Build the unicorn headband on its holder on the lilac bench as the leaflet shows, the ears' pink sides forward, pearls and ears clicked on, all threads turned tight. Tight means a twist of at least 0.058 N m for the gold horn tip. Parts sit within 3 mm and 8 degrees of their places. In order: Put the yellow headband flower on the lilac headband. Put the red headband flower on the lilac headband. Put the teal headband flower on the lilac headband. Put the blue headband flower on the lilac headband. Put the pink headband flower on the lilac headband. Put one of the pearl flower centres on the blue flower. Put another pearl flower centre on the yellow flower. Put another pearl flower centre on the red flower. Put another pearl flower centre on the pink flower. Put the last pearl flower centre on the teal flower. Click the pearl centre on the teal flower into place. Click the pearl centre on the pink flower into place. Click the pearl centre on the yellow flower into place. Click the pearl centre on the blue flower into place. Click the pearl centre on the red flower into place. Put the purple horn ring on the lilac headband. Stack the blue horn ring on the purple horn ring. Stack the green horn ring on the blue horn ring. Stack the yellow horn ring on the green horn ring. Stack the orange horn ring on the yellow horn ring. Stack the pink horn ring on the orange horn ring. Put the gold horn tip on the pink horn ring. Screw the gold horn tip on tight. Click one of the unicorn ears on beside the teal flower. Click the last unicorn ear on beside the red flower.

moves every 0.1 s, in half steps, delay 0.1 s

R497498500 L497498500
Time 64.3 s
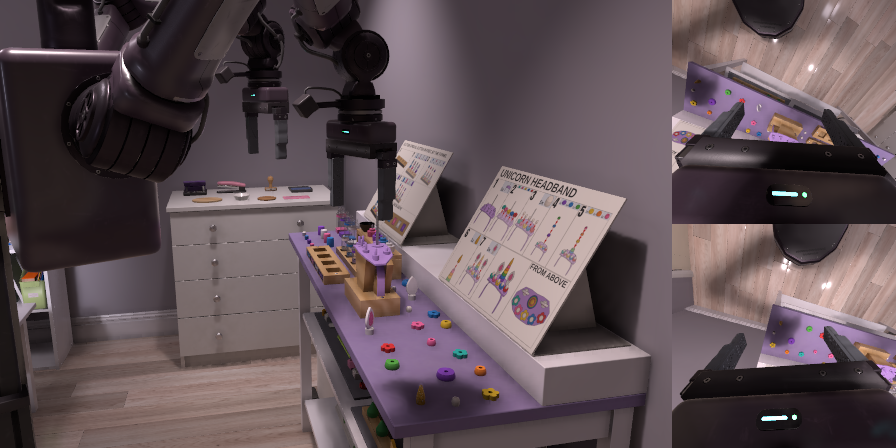C513 R505545456500600500444500583110e486457384 L462533535500600500444500583110e389457554

R497494500 L497494500
R499480499e501482504 L499480499e504482499
R497464497e501464504 L497464497e504466499
R496452498e501456504 L496452498e504458499
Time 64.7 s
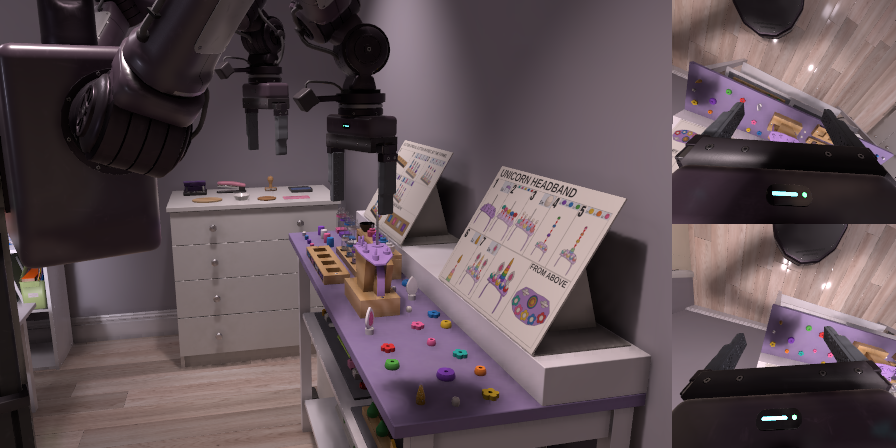C513 R505542456500600500444500583110e486455384 L462530535500600500444500583110e389456554

R496450498e498456504 L496450498e503458497
R497456500e501458504 L497456500e504460499
R499458501e503460506 L497460500e504460499
R500462500e503460506 L500462500e504462499
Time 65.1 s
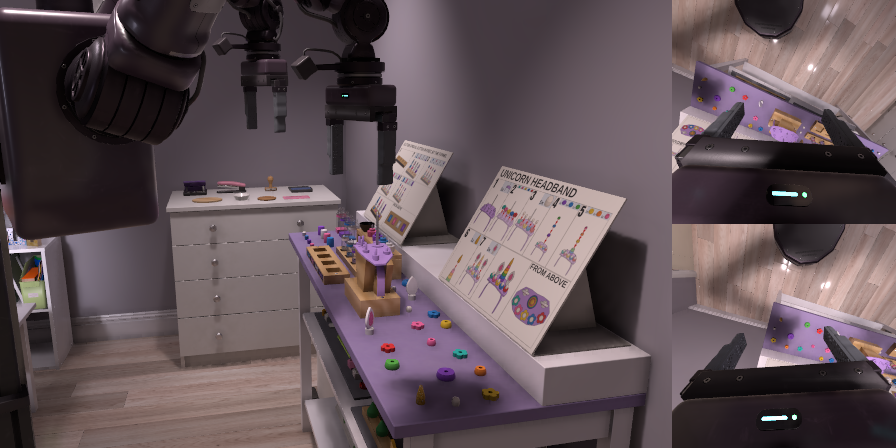C513 R505532456500600500444500583110e485446384 L462520535500600500444500583110e389446554

R499472499e505464506 L499472499e506466503
R496486498e508478506 Le505478506
L497498500
L497498500
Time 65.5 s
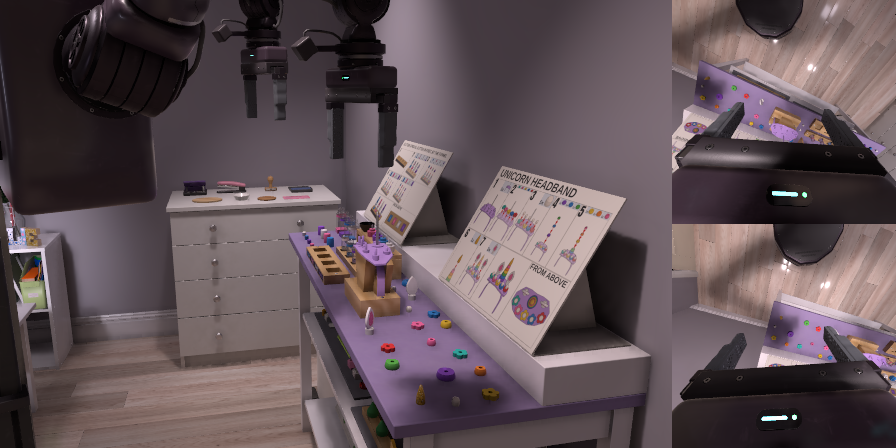C513 R505527456500600500444500583110e486439384 L462515535500600500444500583110e389439554

hold
hold
hold
R500498497
R505498493501498499500
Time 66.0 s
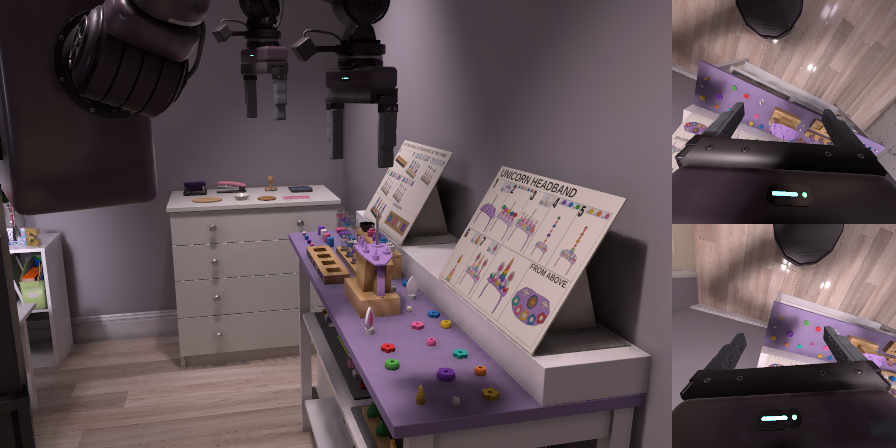C513 R505527456500600500444500583110e486439384 L462515535500600500444500583110e389439554

R512496489
R518496484502496496500
R524494478503494494500e491500484
R531494472505494493500e487502477
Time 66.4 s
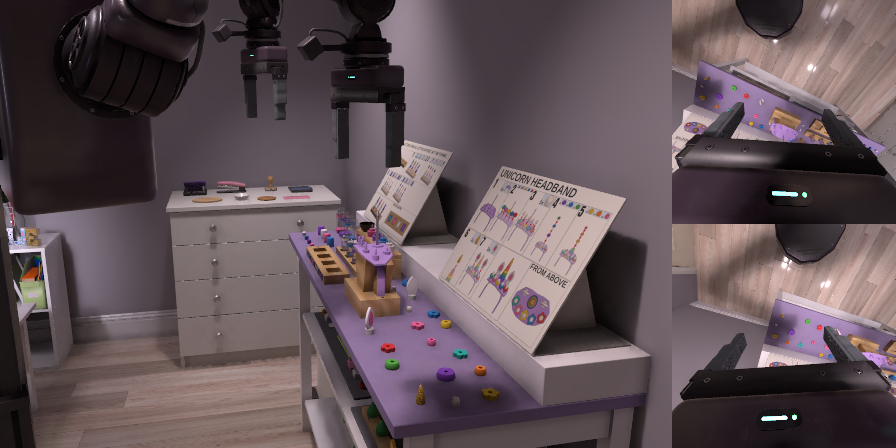C513 R508526454501600501443500582110e485439382 L462515535500600500444500583110e389439554

R536494465505492493500e487504474
R539496459505490493500e487508471
R540498455505490493500e486510467
R541500449505488493500e485514463
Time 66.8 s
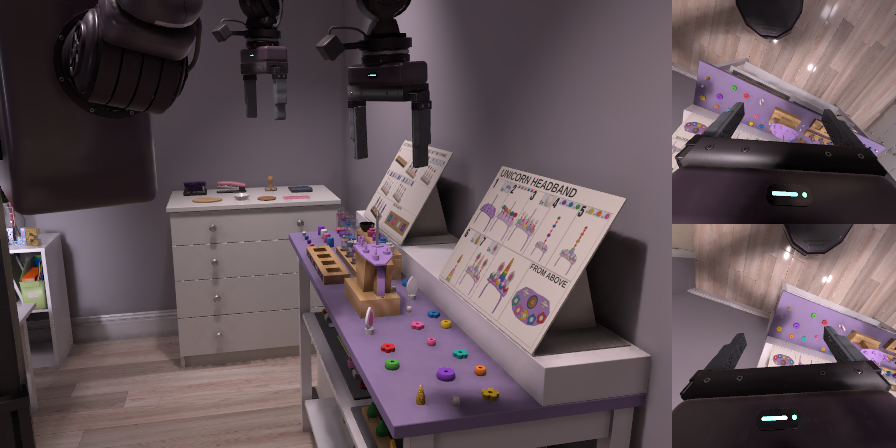C513 R516526447506600505438500578110e482441375 L462515535500600500444500583110e389439554

R541502444505484490500e483518461
R538508441505482490500e483522458
R534514439503482492500e485528457
R531520439503480492500e486532458
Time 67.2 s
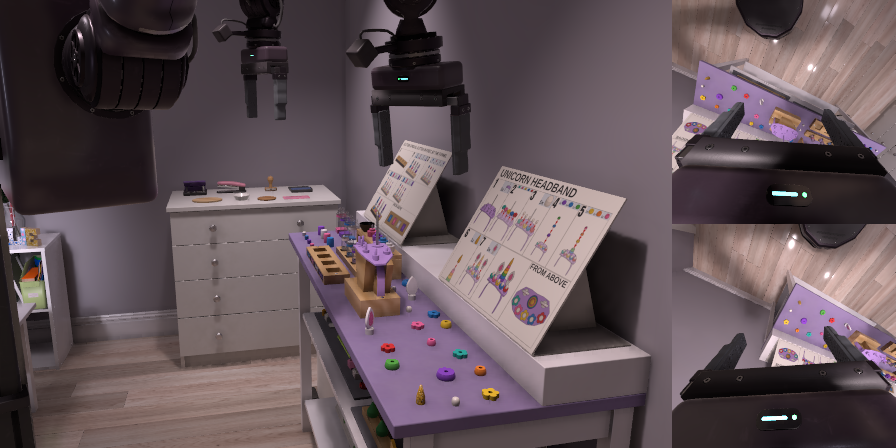C513 R526527435511599510429500570110e478445364 L462515535500600500444500583110e389439554

R527526440503476492500
R521534443502472493500
R514542447502468493500e492546464
R506550454500466494500e496554463
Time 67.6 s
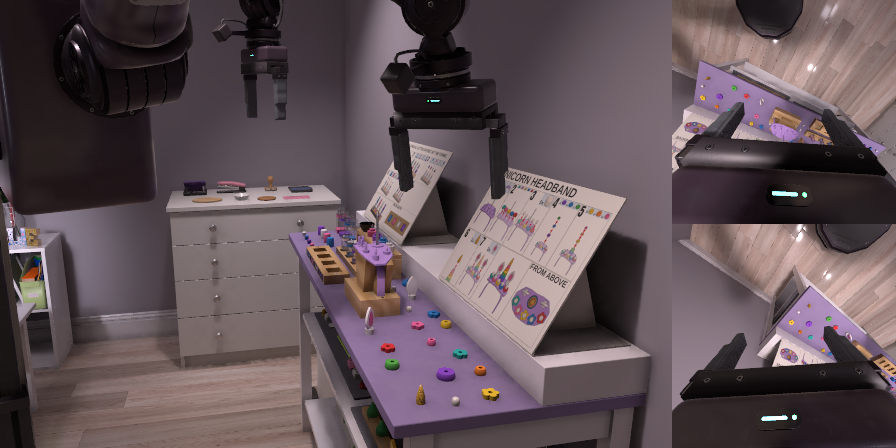C513 R532533421514598515417503556110e474454354 L462515534500600500444500583110e389439554

R499558463502462496500e501560469
R494564473502458496500e504560475
R489568485500454494500e509560481
R485570495499450496500e516564485
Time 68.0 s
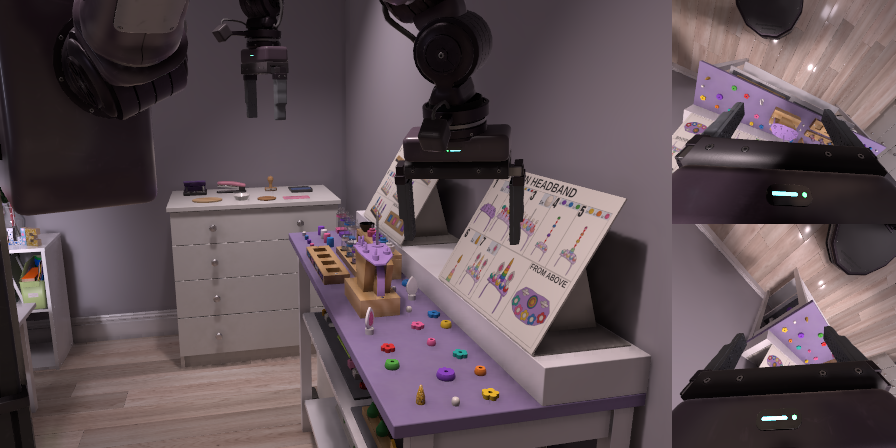C513 R533546413512597521405505530110e472467347 L462515534500600500444500583110e389439554

R480570505499448496500e519564491
R474570513497446494500e521562497
R472568520497442494500e525558501
R472566526497440494500e531552510
